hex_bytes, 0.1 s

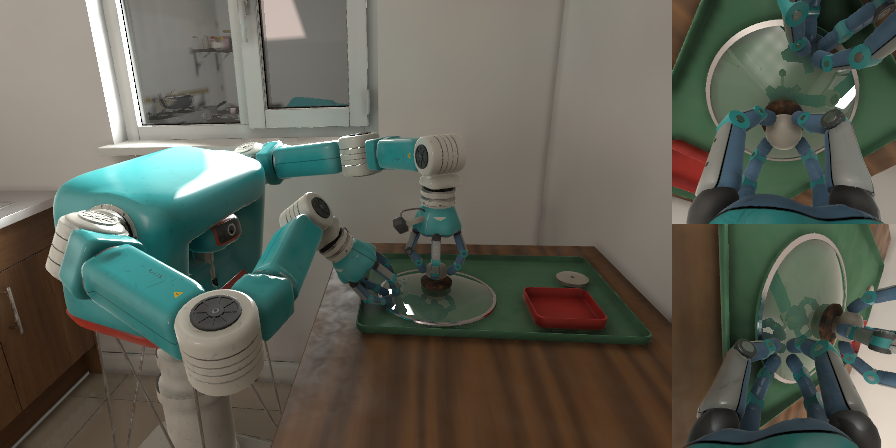R 82 406 768, 66 73 14, 59 -41 -70, 13, tips 0 -14 124, 13 0 123, 0 13 123, -14 0 124. L 169 372 787, -1 100 1, -98 -1 19, 33, tips 0 20 121, 20 0 122, 0 -27 122, -26 0 123. Base. Camera 433, -1 33 94, 100 4 0

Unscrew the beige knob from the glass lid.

800800800800800800DA880080080080080080080080080080080080080E7FC80A807817535DB48008008008118008118008008007FF80080E800800800
